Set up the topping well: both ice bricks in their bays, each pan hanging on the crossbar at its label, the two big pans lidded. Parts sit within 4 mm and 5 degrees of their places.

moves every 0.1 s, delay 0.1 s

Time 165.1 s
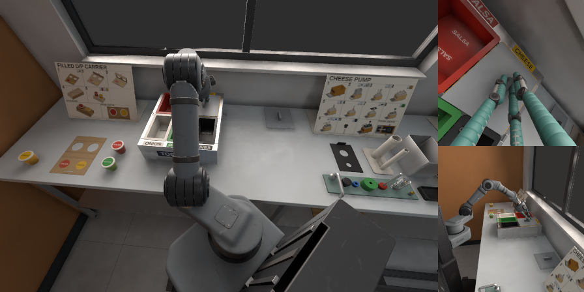C552 R482650448505582556507443582022e478561354 E458552

hold
hold
R500493499
R499481496
R502474493
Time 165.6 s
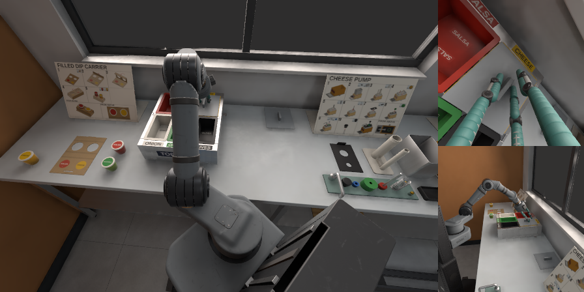C552 R482648448505582557507443582037e478560353 E458552

R509475491
R522484493
R537495496
R548504499
R552510500
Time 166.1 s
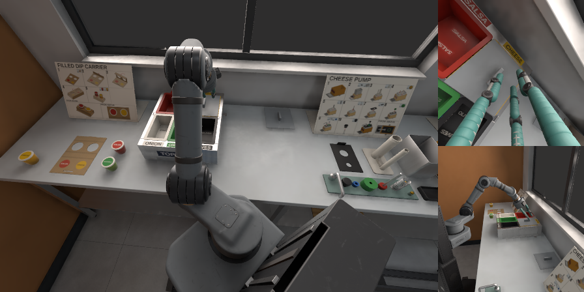C552 R491638444505582557507443582037e483554348 E458552

R552513500
R551514499
R551514499
R552514499
R552514499
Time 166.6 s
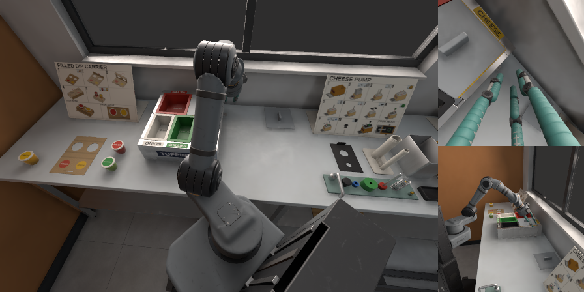C552 R519645444505582556507443582037e500554353 E458552

R552514499
R550514499
R552513499501500500500
R552513499
R552513499
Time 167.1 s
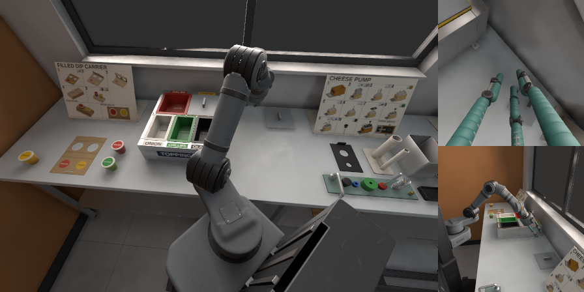C552 R547653443505583556507444582037e518560359 E458552

R551513500
R551514500501500500500
R551514500
R549513499
R542511499
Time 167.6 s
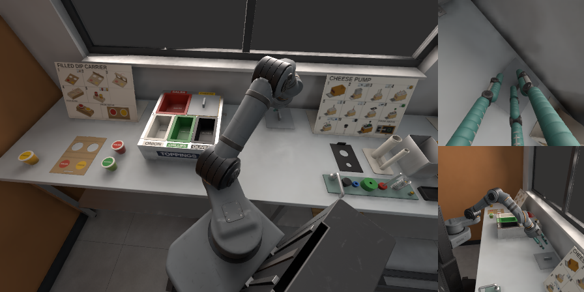C552 R575661442505582557507443582037e538569363 E458552

R531508500
R518505500
R508502500
R501499500
hold
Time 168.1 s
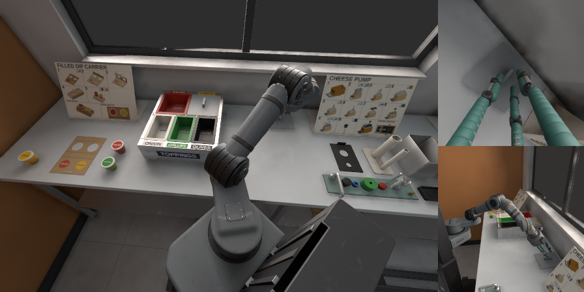C552 R590665442505582557507443582037e549575364 E458552

hold
R501509506
R502518513
R502524517
R502523516
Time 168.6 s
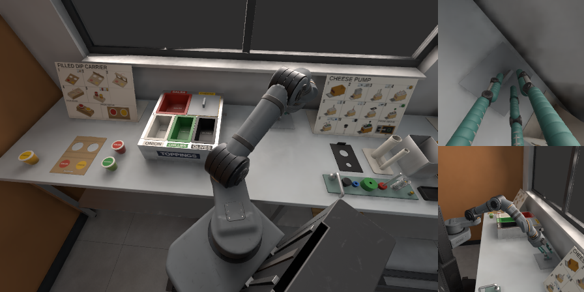C552 R590668445505582557507443582037e550578366 E458552

R501518512
R500512509
R500506505
hold
hold
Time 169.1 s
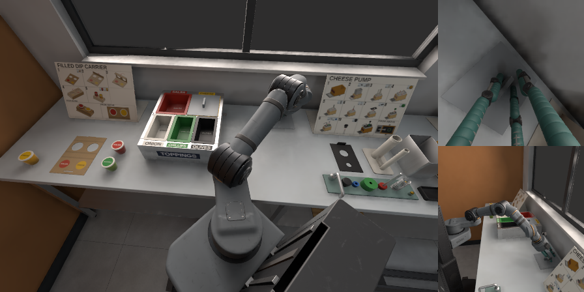C552 R590677450505582557507443582037e552586370 E458552

hold
hold
R500501500500500500475
hold
hold
hold
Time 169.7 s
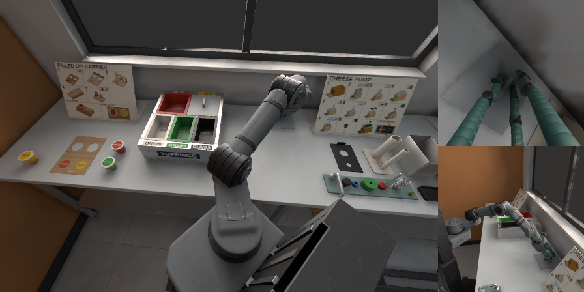C552 R591677451505582557507443582033e552586371 E458552

hold
hold
hold
hold
R501500500500500500496
hold
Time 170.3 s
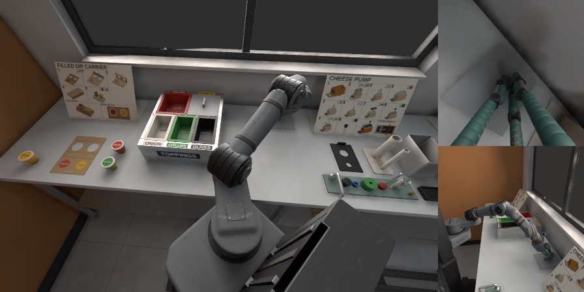C552 R590677451505582557507443582016e552586371 E458552

hold
hold
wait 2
R497487500
R492474500
R477470500
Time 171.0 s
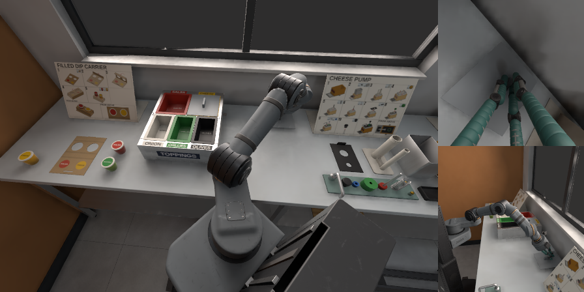C552 R590673450505582557507443582015e552585370 E458552

R463474500
R453477501
R450479501
R450480500
R450480500
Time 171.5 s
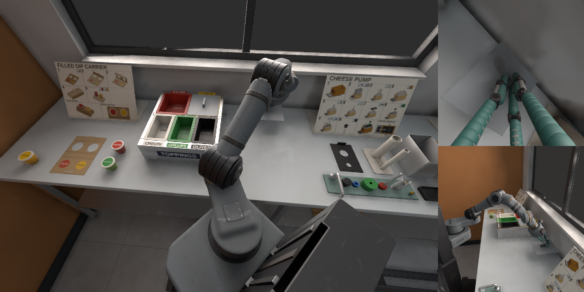C552 R568660451505582557507442581015e536571367 E458552

R449480500
R449479500
R450479500
R449479500
R449480501
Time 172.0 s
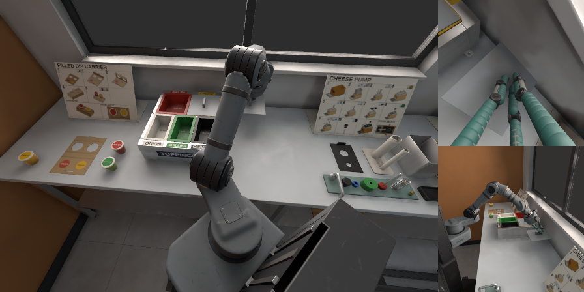C552 R541648451505582557507442581015e517561362 E458552

R450480501
R449481500
R448482500
R449484500500500499500
R448487500
